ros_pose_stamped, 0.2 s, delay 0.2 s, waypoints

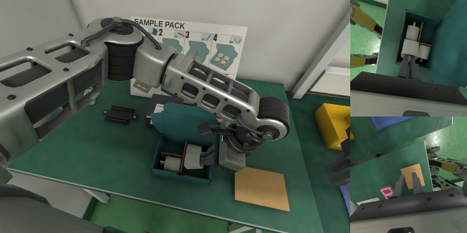R 334 -260 184, 0 0 -100, -100 0 0, 19. L 327 -1 104, -4 37 -93, 100 10 0, 6. Base. Head 17 52. Camera 112 22 536, 59 18 -78, 30 -96 0
right_pose: {position: {x: 0.3343, y: -0.2603, z: 0.1836}, orientation: {x: -0.708, y: 0.707, z: 0.000, w: 0.001}}
right_gripper: {position: 0.0192}
left_pose: {position: {x: 0.3275, y: -0.0012, z: 0.1041}, orientation: {x: -0.660, y: -0.727, z: -0.127, w: 0.141}}
left_gripper: {position: 0.0059}
base: {forward: 0.0000, left: 0.0000, turn_left: 0.000}
head: {pan: 0.300, tilt: 0.899}

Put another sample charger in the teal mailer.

right_pose: {position: {x: 0.3341, y: -0.2601, z: 0.1837}, orientation: {x: -0.708, y: 0.707, z: 0.000, w: 0.001}}
left_pose: {position: {x: 0.3277, y: -0.0004, z: 0.1041}, orientation: {x: -0.659, y: -0.728, z: -0.130, w: 0.138}}
left_gripper: {position: 0.0062}
